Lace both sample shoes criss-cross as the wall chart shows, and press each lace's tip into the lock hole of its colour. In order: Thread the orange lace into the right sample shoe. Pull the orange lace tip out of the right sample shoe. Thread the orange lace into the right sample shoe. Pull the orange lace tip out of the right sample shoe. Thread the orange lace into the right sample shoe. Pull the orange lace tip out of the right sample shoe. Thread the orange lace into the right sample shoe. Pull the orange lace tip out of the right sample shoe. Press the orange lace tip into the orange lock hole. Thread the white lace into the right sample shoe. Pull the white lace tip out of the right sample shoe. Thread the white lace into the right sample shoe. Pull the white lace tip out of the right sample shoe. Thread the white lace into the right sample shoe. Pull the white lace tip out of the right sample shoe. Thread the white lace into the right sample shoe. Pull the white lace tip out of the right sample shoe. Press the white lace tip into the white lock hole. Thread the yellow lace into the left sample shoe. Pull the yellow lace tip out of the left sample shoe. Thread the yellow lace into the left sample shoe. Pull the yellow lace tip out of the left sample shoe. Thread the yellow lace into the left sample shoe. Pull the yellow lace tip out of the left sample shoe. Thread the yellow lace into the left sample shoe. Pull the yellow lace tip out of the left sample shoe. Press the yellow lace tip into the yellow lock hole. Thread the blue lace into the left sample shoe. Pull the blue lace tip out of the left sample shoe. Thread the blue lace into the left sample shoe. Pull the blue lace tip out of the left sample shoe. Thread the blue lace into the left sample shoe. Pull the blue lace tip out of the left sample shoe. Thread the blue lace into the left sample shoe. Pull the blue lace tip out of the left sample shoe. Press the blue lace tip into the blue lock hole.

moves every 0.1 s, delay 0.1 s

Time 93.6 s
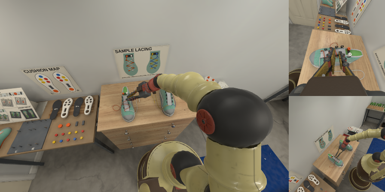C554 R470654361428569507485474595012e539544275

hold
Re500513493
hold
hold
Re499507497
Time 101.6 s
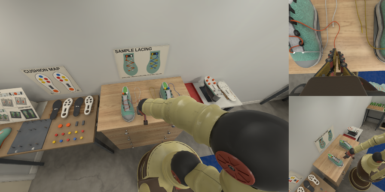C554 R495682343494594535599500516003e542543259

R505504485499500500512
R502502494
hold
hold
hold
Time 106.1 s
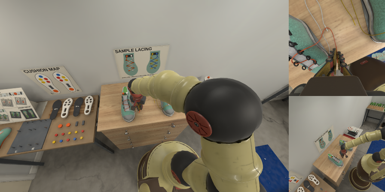C554 R488669352507599511593498463002e531538275

R490478511509534501500
R489480511509534502500
R488481511510534502500
R489481511511534503500
R489481511511533504500
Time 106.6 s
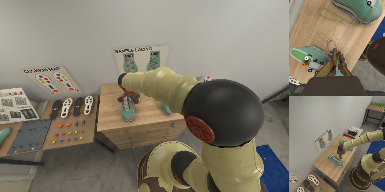C554 R481658358514597521555510417002e529538274

R489482511512533505500
R487484511512531505500
R483490510509524504500
R479498509506515503500
R478504508503507502500
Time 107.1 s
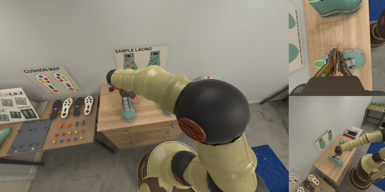C554 R474651364521593529506529404002e524540277

R481506506
R489504503
R496501500501500501500
R500500498
Re497512500
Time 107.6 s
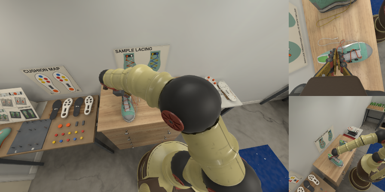C554 R467654366521593531502531405002e521541280

Re497512501
Re497510501
hold
hold
R501498499
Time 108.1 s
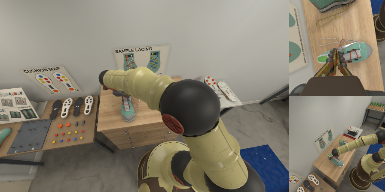C554 R466654366521593531502531405002e521543279

hold
R500500500
R500502501
R499503500
R498501499
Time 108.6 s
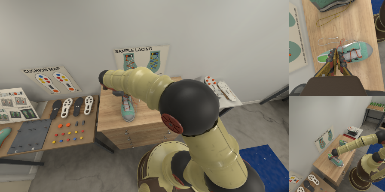C554 R466655367520593531502531405002e520544280

R498500499
R497500499
R497500499
R496500499
R497499500
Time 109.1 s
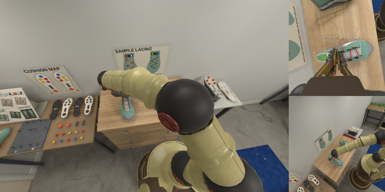C554 R464656366521593531502531405002e519544281

R496500500
R496499499
R496500499
R497500499
R497500499
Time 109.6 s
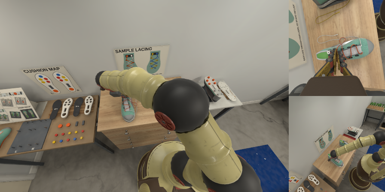C554 R461656367521593531502531405002e517545282

hold
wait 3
R501499499500500500514
R501499499500500500510
hold
hold
